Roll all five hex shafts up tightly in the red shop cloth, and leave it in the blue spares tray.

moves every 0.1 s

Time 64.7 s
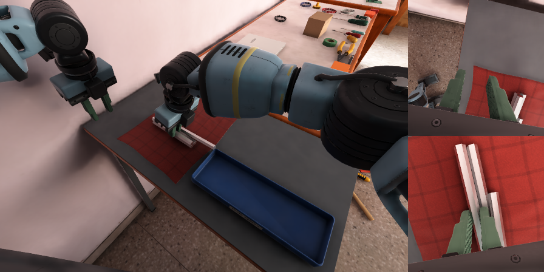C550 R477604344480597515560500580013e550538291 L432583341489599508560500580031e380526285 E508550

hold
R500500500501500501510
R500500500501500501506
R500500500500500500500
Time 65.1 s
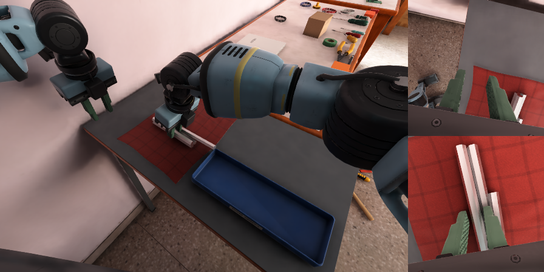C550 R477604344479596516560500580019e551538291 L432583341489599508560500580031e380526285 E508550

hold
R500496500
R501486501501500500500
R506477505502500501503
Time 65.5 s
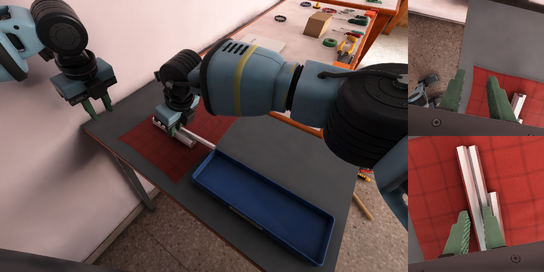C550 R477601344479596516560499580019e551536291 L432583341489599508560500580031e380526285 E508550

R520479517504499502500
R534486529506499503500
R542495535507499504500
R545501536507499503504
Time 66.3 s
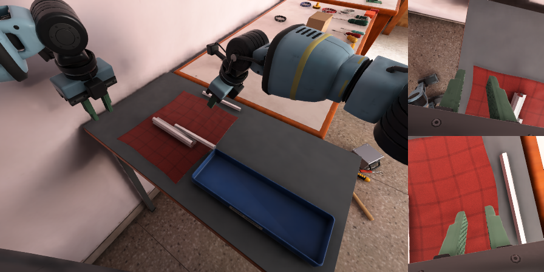C550 R508596370471590532558491581026e571539291 L432583341489599508560500580031e380526285 E508550

R533502527505499502500
R522501518504500502500
R509501508
hold
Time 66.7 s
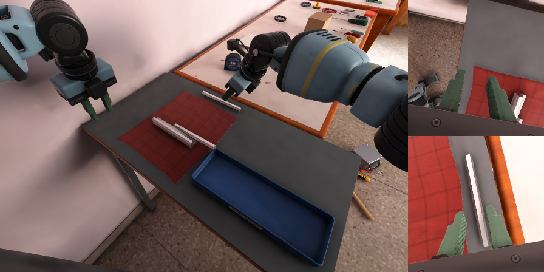C550 R519596379468588536558488581029e573542291 L432583341489599508560500580031e380526285 E508550

hold
hold
hold
R497509505
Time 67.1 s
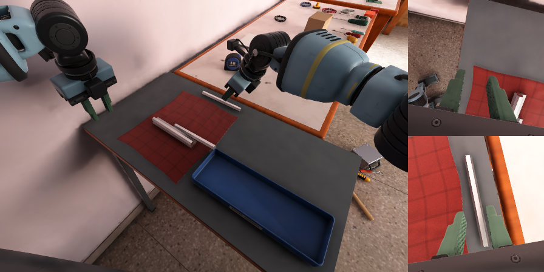C550 R518596379468587536558488580029e573542291 L432583341489599508560500580031e380526286 E508550

R494518510
R491522510500501500500
R493518508
R496512505
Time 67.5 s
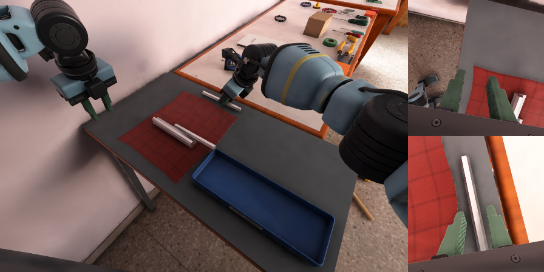C550 R515605382468588536559488580029e563547291 L432583341489599508560500580031e380526285 E508550

R498506503500500500478
R499503501
R499502500
hold
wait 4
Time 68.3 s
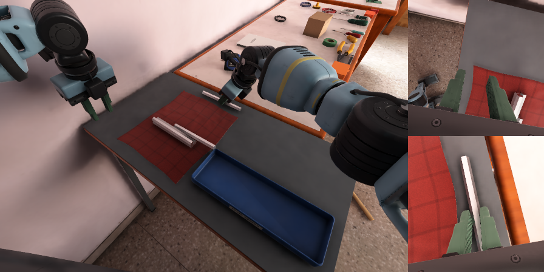C550 R515606383468588536559488580013e560548291 L432583341489599508560500580031e380526286 E508550

R499490500
R497477498499500500500
R490467489498500501500
R480467479498500502500
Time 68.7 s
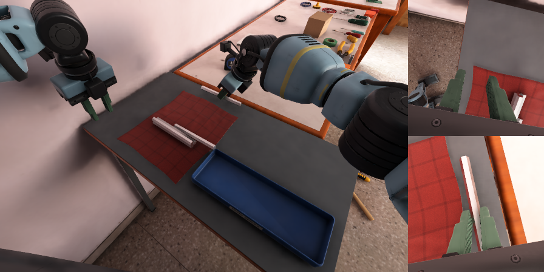C550 R513598381468588535559489580013e563544291 L432583341489599508560500580031e380526285 E508550

R470476469497500502500
R463488462497500502500
R459495459497501502500e507486499
R460497460497501502500e501486499
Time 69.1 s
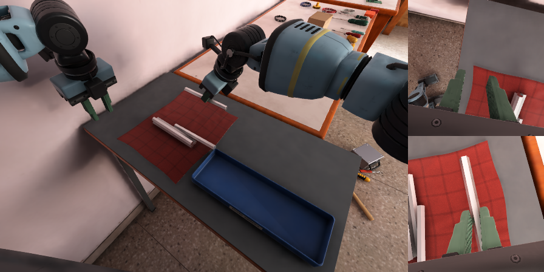C550 R498591366466588533560494580013e569537291 L432583341489599508560500580031e380526285 E508550

R460498460497500502500
R463503462497500502500
R473513473497500502500
R485523485
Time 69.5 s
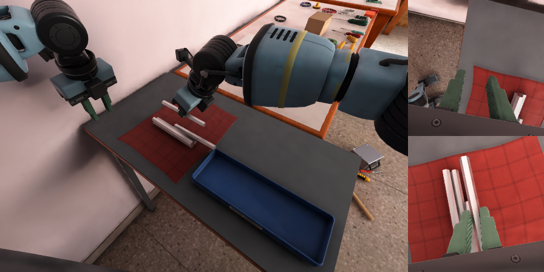C550 R483593351463588530560498580013e567534291 L432583341489599508560500580031e380526286 E508550

R494525494499500501500
R497519497
R499512498
R499506499
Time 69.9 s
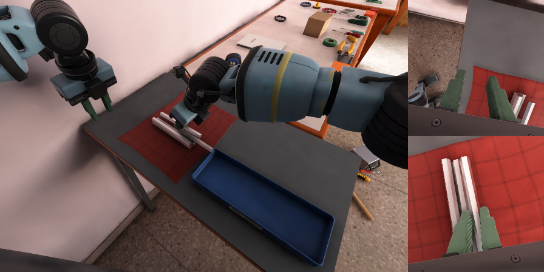C550 R482601349463588529560499580013e566539292 L432583341489599508560500580031e380526285 E508550

R500503500
hold
R500500500
hold
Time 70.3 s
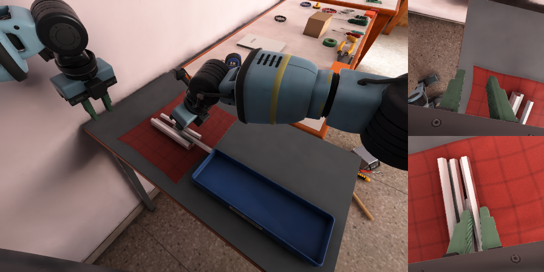C550 R482602349463588529560499580013e566539292 L432583341489599508560500580031e380526285 E508550

R500500500
R502499506
R505499513
R506502514
